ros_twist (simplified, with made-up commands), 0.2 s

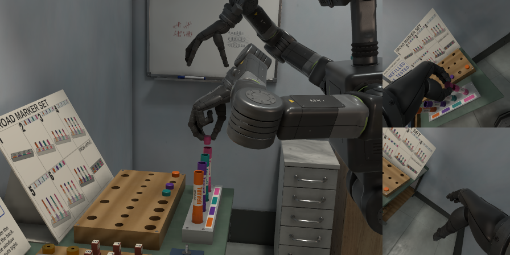R 459 -270 292, 0 0 -100, 100 0 0, 96, tips 15 -12 123, 21 106 124, 4 106 125, -13 107 122, -28 104 102. L 437 65 145, 0 0 -100, -100 6 0, 13, tips 15 -34 124, 24 -61 125, 6 -63 125, -10 -43 56, -22 -42 51. Base. Camera 393 1323 481, 7 -97 -24, -100 -8 3

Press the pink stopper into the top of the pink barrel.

right_twist: {linear: {x: 0.000, y: 0.000, z: 0.000}, angular: {x: 0.00, y: 0.00, z: 0.00}}
right_gripper: {position: 0.096}
right_thumb: {thumb_x: 0.000, thumb_y: 0.000, thumb_z: 0.000}
right_index: {index_x: 0.000, index_y: 0.000, index_z: 0.000}
right_middle: {middle_x: 0.000, middle_y: 0.000, middle_z: 0.000}
right_ring: {ring_x: 0.000, ring_y: 0.000, ring_z: 0.000}
right_little: {little_x: 0.000, little_y: 0.000, little_z: 0.000}
left_twist: {linear: {x: 0.000, y: 0.001, z: -0.009}, angular: {x: 0.00, y: 0.00, z: 0.00}}
left_gripper: {position: 0.000}
left_thumb: {thumb_x: 0.000, thumb_y: 0.000, thumb_z: 0.000}
left_index: {index_x: 0.000, index_y: 0.000, index_z: 0.000}
left_middle: {middle_x: 0.000, middle_y: 0.000, middle_z: 0.000}
left_ring: {ring_x: 0.000, ring_y: 0.000, ring_z: 0.000}
left_little: {little_x: 0.000, little_y: 0.000, little_z: 0.000}
cmd_vel: {linear: {x: 0.000, y: 0.000}, angular: {z: 0.00}}
